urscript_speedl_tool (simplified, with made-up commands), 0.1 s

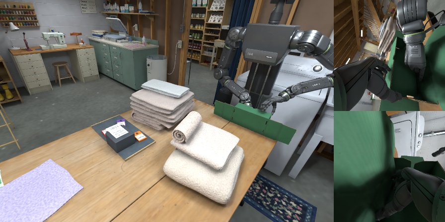R 579 645 934, -48 76 -44, 66 -2 -75, 61, tips 10 -10 102, 12 90 103, 5 37 62, -8 34 55, -18 33 50. L 654 512 892, -30 88 -36, 95 26 -14, 61, tips 13 -2 105, 17 -75 105, 3 -76 105, -10 -77 102, -23 -78 90. Base. Camera 654, 2 51 86, 100 -3 0

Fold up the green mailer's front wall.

right: speedl(in_tool([0.000, 0.000, 0.000, 0.00, 0.00, 0.00]), a=5)
right: rq_move(74)
right: set_thumb([0.021, -0.005, 0.004])
right: set_index([0.000, 0.000, 0.000])
right: set_middle([0.000, 0.000, 0.000])
right: set_ring([0.000, 0.000, 0.000])
right: set_little([0.000, 0.000, 0.000])
left: speedl(in_tool([0.004, 0.003, 0.001, 0.00, 0.00, 0.00]), a=5)
left: rq_move(71)
left: set_thumb([0.000, 0.000, 0.000])
left: set_index([0.001, -0.014, -0.007])
left: set_middle([0.000, 0.000, 0.000])
left: set_ring([0.000, 0.000, 0.000])
left: set_little([0.000, 0.000, 0.000])
set_base([0.000, 0.000, 0.00])
